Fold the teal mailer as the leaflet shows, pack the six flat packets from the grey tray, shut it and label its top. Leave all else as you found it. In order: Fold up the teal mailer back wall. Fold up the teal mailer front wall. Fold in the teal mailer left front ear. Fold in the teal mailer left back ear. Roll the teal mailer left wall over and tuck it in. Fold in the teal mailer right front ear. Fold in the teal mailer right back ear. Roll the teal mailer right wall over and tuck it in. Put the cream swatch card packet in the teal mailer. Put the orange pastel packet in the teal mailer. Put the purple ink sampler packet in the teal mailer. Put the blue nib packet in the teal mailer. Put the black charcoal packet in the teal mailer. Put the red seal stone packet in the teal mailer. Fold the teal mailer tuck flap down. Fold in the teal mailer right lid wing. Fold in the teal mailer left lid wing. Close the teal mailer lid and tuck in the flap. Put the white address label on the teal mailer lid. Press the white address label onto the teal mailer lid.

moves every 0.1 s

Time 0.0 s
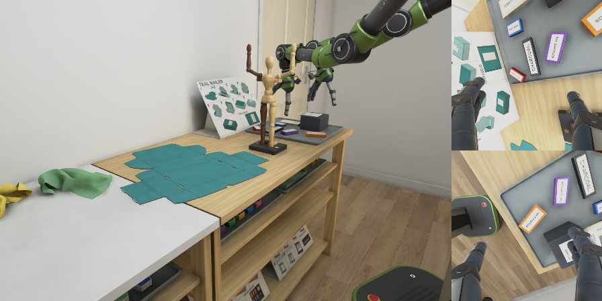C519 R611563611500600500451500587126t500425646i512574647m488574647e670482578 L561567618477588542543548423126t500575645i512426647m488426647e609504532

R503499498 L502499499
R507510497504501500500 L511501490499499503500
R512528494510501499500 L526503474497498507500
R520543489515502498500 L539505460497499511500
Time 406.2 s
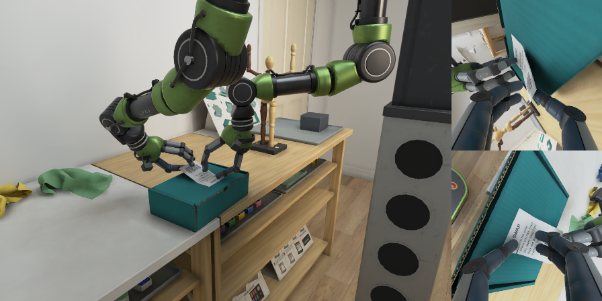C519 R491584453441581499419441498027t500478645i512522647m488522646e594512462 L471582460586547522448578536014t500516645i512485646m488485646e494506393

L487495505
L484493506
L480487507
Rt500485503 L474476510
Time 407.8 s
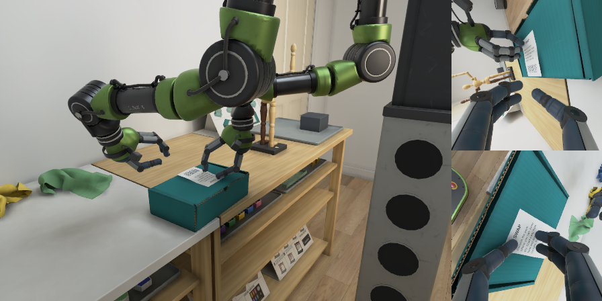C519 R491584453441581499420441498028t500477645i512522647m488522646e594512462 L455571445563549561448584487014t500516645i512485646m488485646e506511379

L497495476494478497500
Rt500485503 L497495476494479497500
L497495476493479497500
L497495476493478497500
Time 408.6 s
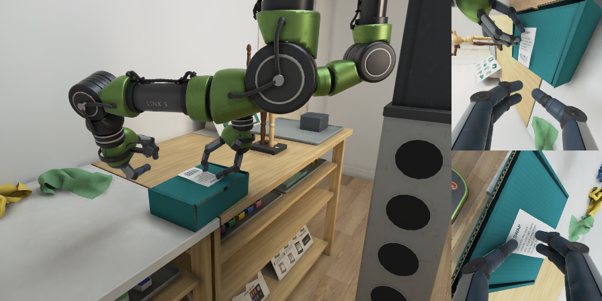C519 R491584453441581499419441498028t500477646i512522647m488522646e594512462 L452568428527556578472582450014t500516645i512485646m488485646e523512371

L497495476494479498500
L497495475493479498500
L497494475493478497500
L497494475493478497500
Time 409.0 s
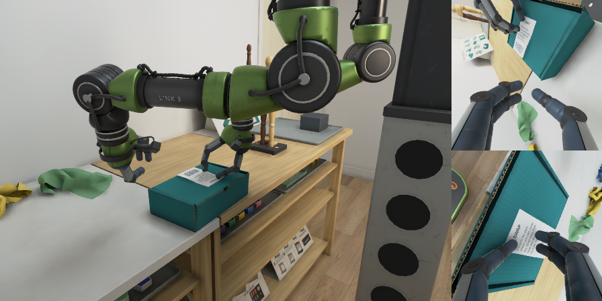C519 R491584453441580499420441498028t500477645i512522647m488522646e594512462 L450566420509562578489578439014t500516645i512485646m488485646e530511370

L496494475494478497500
L496494475494478498500
L496494475493478498500
L497494475493478498500
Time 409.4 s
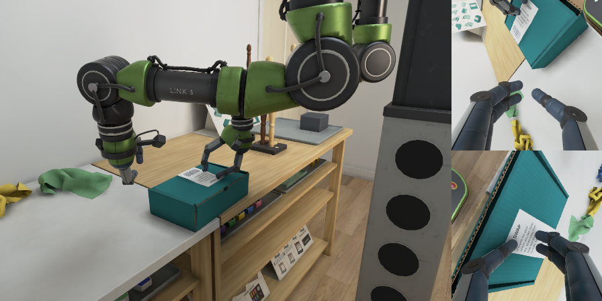C519 R491584453441580499420441498028t500477645i512522647m488522646e594512462 L448564411491568573508573433014t500516645i512485646m488485646e536511370

L496493475493479498500
L496493475493479497500
Rt500485503 L497493480494482498500
L498496487
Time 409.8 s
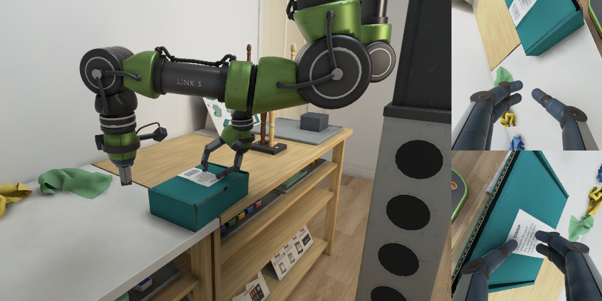C519 R491584453441580499420441498028t500477645i512522647m488522646e594512462 L446562403477573564526568431014t500516645i512485646m488485646e540510370

L500498494
hold
hold
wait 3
L500499501
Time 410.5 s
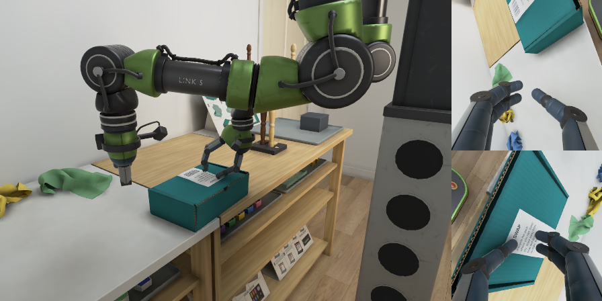C519 R491584453441580499420441498028t500477645i512522647m488522646e594512462 L446562402475574563527567431014t500516645i512485646m488485646e540510370

hold
hold
L501500501
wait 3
R505505499
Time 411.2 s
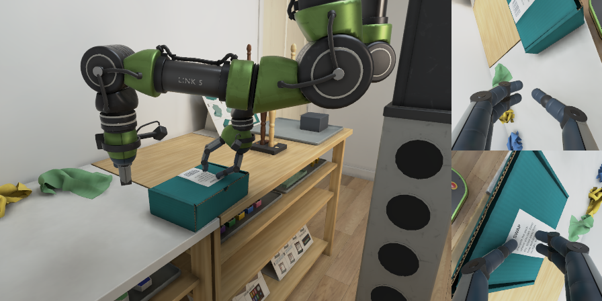C519 R491584453441580499420441498028t500477645i512522647m488522646e594512462 L446562402475574563527567431014t500516645i512485646m488485646e540510370

R507505498
R509505496
R510505495
R510505495
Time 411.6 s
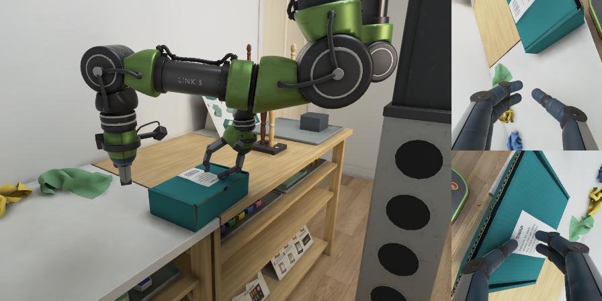C519 R492584452441580499420441498028t500477645i512522647m488522646e595511462 L446562403475574563527567431014t500516645i512485646m488485646e540510370

R510505495
Rt500484503
hold
hold
hold
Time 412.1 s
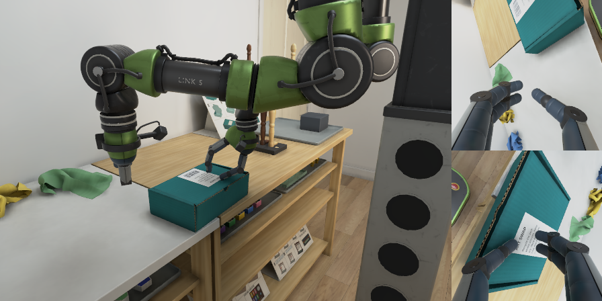C519 R493584451441580499420441498028t500477646i512522647m488522646e596511462 L446562403475574563527567431014t500516645i512485646m488485646e540510370

R504498499
R502492500
R490491503t500485502
R475494507t500490501
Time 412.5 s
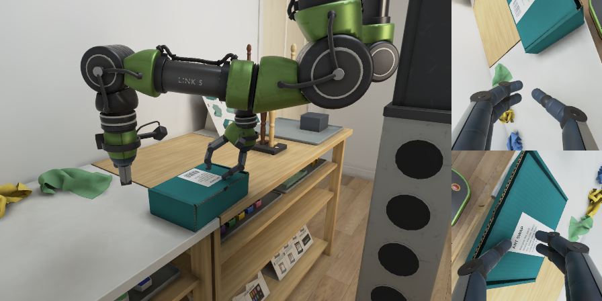C519 R493582451441581499419441498038t500467648i512522647m488522646e596511462 L446562402475574563527567431014t500516645i512485646m488485646e540510370

R462497511t500497500
R457501512t500502500
R466506509t500507499
R479510505t500509499
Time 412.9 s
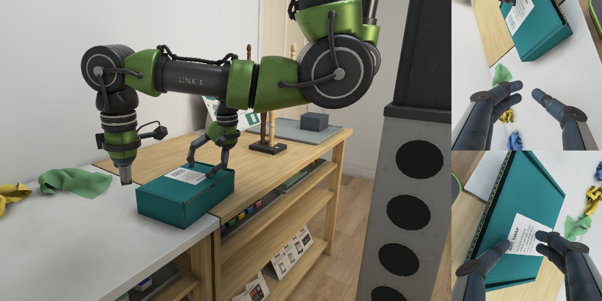C519 R480582454442581499419442499038t500467647i512522647m488522646e584512461 L446562402475574563527567431014t500516645i512485646m488485646e540510370

R492512502t500509499
R499511501t500507499
R503508499
R504506498t500501500
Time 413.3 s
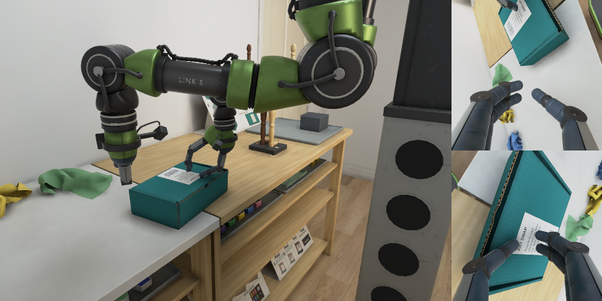C519 R479585455441581499419441499025t500480645i512522647m488522646e582512461 L446562402475574563527567431014t500516645i512485646m488485646e540510370

R504504497t500498501
R504503496t500496501
R504502496t500494502
R505502496t500493502
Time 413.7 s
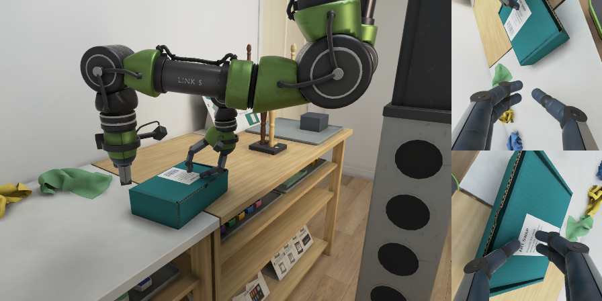C519 R480585454441581499419441498023t500482644i512522647m488522646e583512461 L446562403475574563527567431014t500516645i512485646m488485646e540510370

R506502496t500492502
R506502497500500500500t500491503
R506502497t500490503
R506502497t500489503
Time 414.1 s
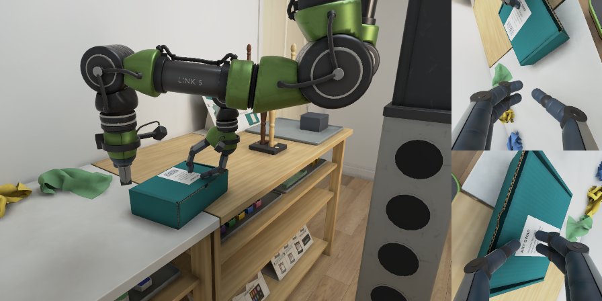C519 R480585453441581499420441498023t500481644i512522647m488522646e583512461 L446562403475574563527567431014t500516645i512485646m488485646e540510370

R507502497t500488503
R507502497t500487503
R507503497
R507503497t500486503
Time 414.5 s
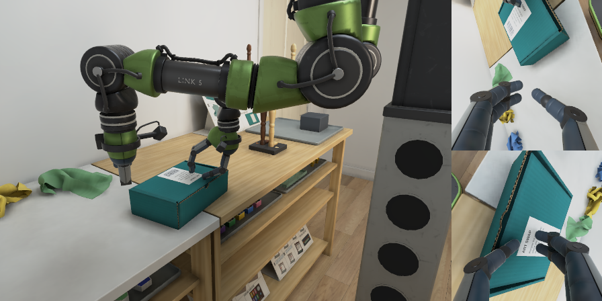C519 R481585452441580499420441498024t500480645i512522647m488522646e585512461 L446562403475574563527567431014t500516645i512485646m488485646e540510370

R507503497
R507503497t500485503
R507503497t500485502
R507504497t500485502
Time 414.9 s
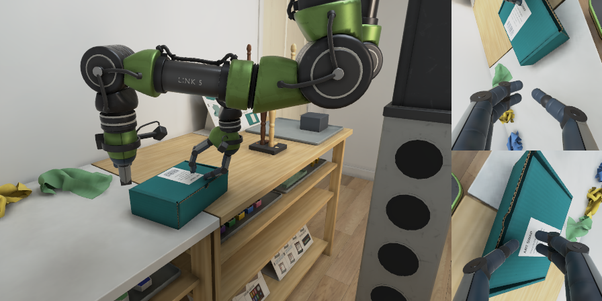C519 R482585452440580499420440498026t500479645i512522647m488522646e585512461 L446562403475574563527567431014t500516645i512485646m488485646e540510370

R508504497t500485502
R508504497t500485503
R508504497t500484503
R508504497
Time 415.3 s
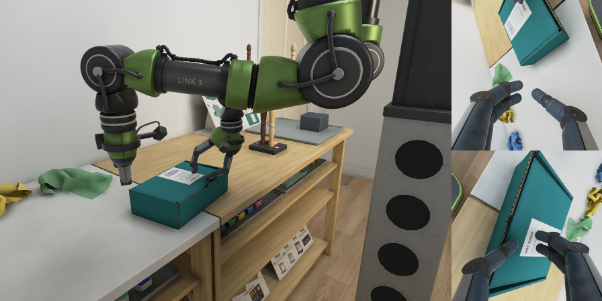C519 R483585451440580499420440498026t500478645i512522647m488522646e586512461 L446562403475574563527567431014t500516645i512485646m488485646e540510370

R508504497
R508504497t500484503
R507504497
R507504497t500483503
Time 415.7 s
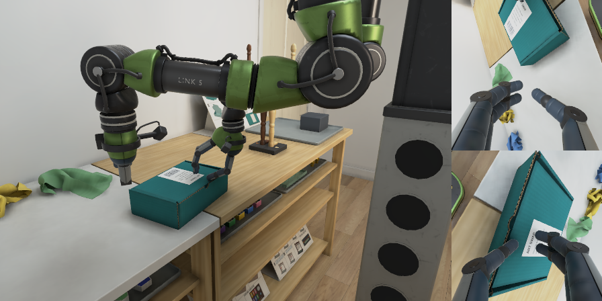C519 R484585450440580499420440498027t500478645i512522647m488522646e587512461 L446562403475574563527567431014t500516645i512485646m488485646e540510370

hold
hold
hold
R503499499
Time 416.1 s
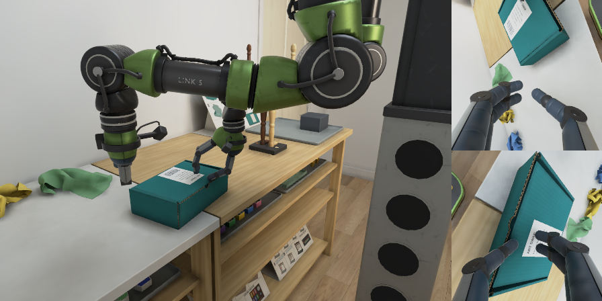C519 R485584450441580499420441498027t500477645i512522647m488522646e588512461 L446562403475574563527567431014t500516645i512485646m488485646e540510370

R501494500500500500500
R500488500t500484502
R501485500500501500500
R502487498499508498500t500494500
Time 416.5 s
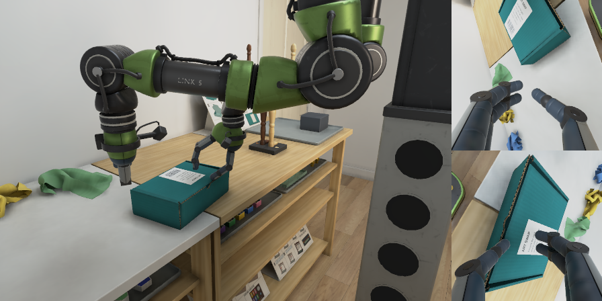C519 R484581450441581500419441499042t500462648i512522647m488522646e588512461 L445562402475574563527567431014t500516645i512485646m488485646e540510370

R502492497499515497500t500505500
R502498496499519495500t500513499
R502501496499521495500t500513498
R502502496498522495500t500509498
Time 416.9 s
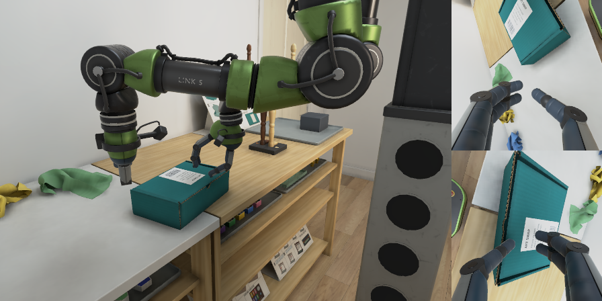C519 R485580449446584511418445517031t500474646i512522647m488522646e585512461 L446562403475574563527567431014t500516645i512485646m488485646e540510370

R502502496498522495500
R502502496498522495500
R502502496498521495500
R502502497499515496500
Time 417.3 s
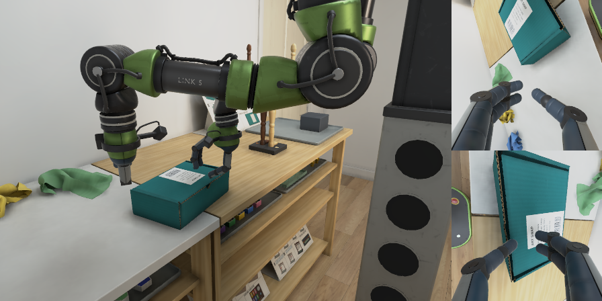C519 R486581448455587522423450539028t500476645i512522647m488522646e581512460 L446562403475574563527567431014t500516645i512485646m488485646e540510370

hold
hold
hold
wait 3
R502499501
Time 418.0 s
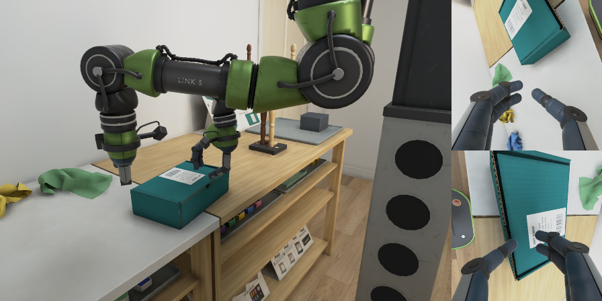C519 R486581448458587524423452542028t500476645i512522647m488522646e579512459 L446562403475574563527567431014t500516645i512485646m488485646e540510370

hold
hold
hold
R503500499t500496500i500505500m500505500
R504500498500499500500t500488500i500513500m500513500
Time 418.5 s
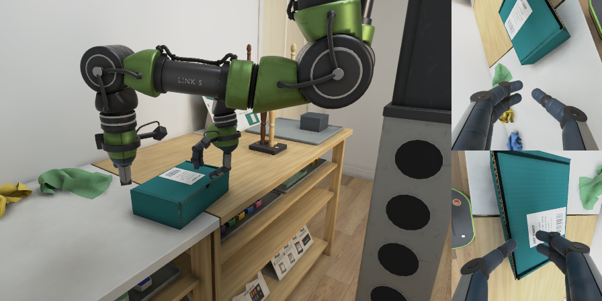C519 R486581448458587524423452542033t500474646i512524647m488524646e580512460 L446562403475574563527567431014t500516645i512485646m488485646e540510370

R504500498t500481500i500519500m500520500
R503500498m500516500
R501502499
R500504500
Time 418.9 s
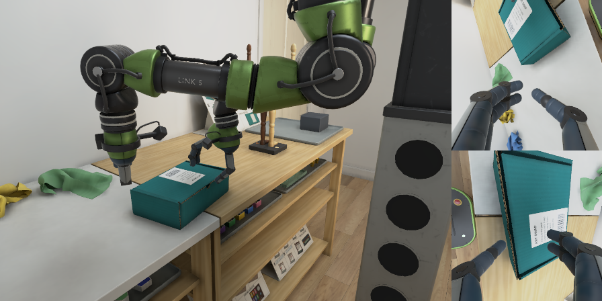C519 R487581447458588523423452541066t500458646i512540647m488541646e580512460 L446562403475574563527567431014t500516645i512485646m488485646e540510370

R499507501
R499509502
R499512502
R498513502
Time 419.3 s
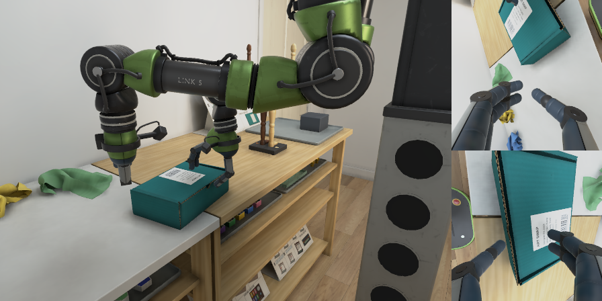C519 R486585448458588523423452542068t500457645i512541647m488542646e579512459 L446562403475574563527567431014t500516645i512485646m488485646e540510370

R498513502
R497513502
R497512501
R498510501
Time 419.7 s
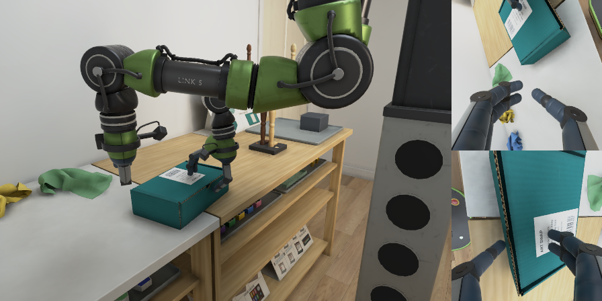C519 R485589449458588523423452541068t500457645i512541647m488542646e577511459 L446562403475574563527567431014t500516645i512485646m488485646e540510370

R499509501
R500508501
R500506501
R501504500
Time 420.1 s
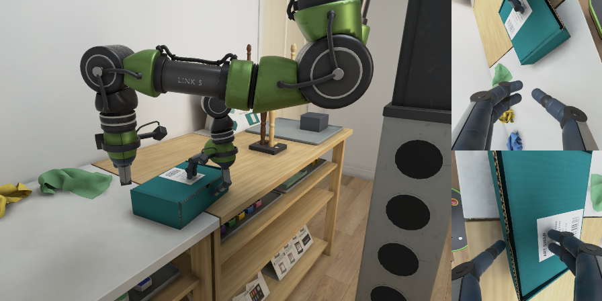C519 R484592449458588523423452541068t500457645i512541647m488542646e576511459 L446562403475574563527567431014t500516645i512485646m488485646e540510370

R501503500
R501503500
hold
hold
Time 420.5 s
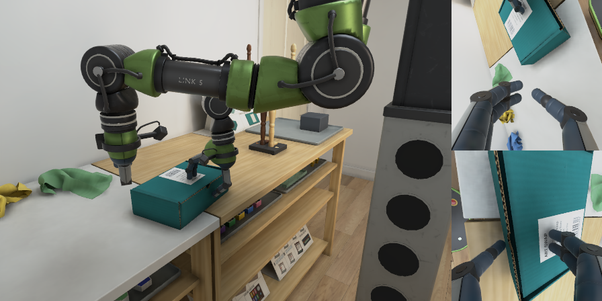C519 R484593449457587523423451541069t500457645i512543647m488543646e576511459 L446562402475574563527567431014t500516645i512485646m488485646e540510370

hold
R500503500501500502500
R501504500502500505500
R501505500503500507500m500499501
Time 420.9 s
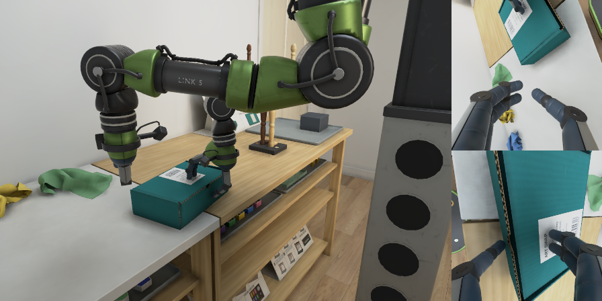C519 R484593449454585525425447541069t500457645i512543647m488543646e577511459 L446562402475574563527567431014t500516645i512485646m488485646e540510370

R503505500504500507500i500498500
R503505499504500507500
R504505499504500507500m500498500
R504505499503500506500m500497500
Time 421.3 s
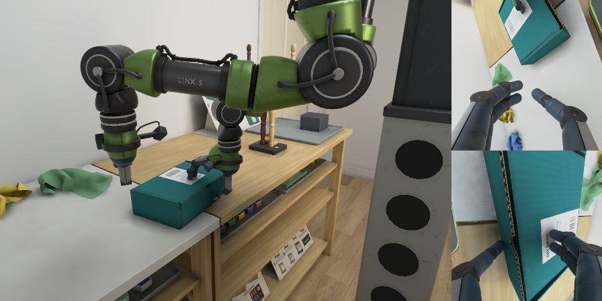C519 R484594449447579529430439538070t500457645i512544647m488544647e581512459 L446562402475574563527567431014t500516645i512485646m488485646e540510370

R504504499502500504500i500497500
Rt500503500m500498500
Rt500506500i500495500m500495500
hold
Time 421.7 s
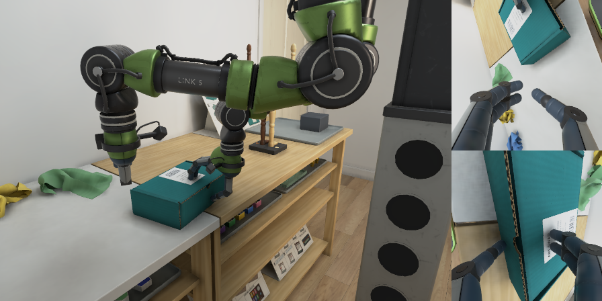C519 R485595448444577530432437537069t500458646i512544647m488545647e582512460 L446562403475574563527567431014t500516645i512485646m488485646e540510370

Ri500494500
Ri500495500
R502501500t500503500m500496500
R503501500501500501500i500494500m500494500
R503502499502500503500
R504502499503500504500
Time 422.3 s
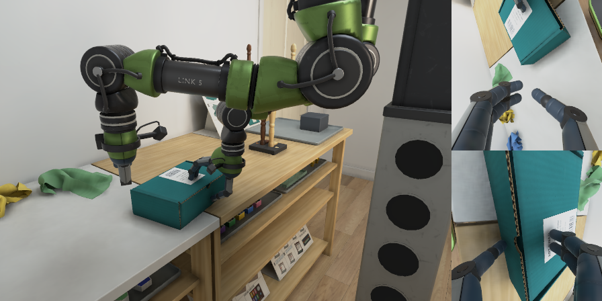C519 R485595448444577531433436537068t500459646i512544647m488544647e583512460 L446562402475574563527567431014t500516645i512485646m488485646e540510370

R505502498503500505500
R505502499502499504500
Rt500505499i500493499m500494499
Rm500493499
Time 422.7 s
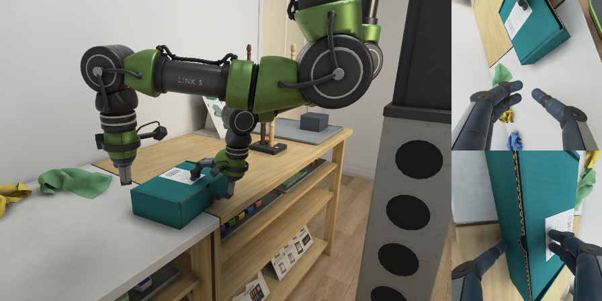C519 R486595448439573533436431535063t500462645i512542647m488542647e585512461 L446562402475574563527567431014t500516645i512485646m488485646e540510370

Ri500493499
R502501500500500500500i500494500
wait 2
R502498500i500495500m500496500
R503493499t500501500i500498500m500499500
